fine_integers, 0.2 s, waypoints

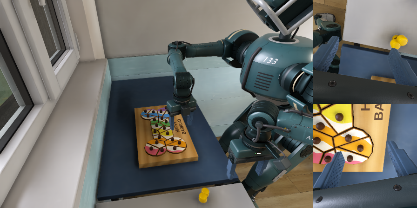R 433 5 118, 0 0 -100, -99 -11 0, 70. L 347 313 154, 0 0 -100, 99 -12 0, 80. Base. Camera 679 622 656, -19 -82 -55, -97 25 -4
43333,492,11797,23409,-20868,5,7004,34671,31316,15441,-23518,-20796,-16,8015,0,0,0

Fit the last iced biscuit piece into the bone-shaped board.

42370,-1496,16997,24808,-19185,12,8004,34669,31326,15443,-23516,-20797,-21,8015,0,5,1
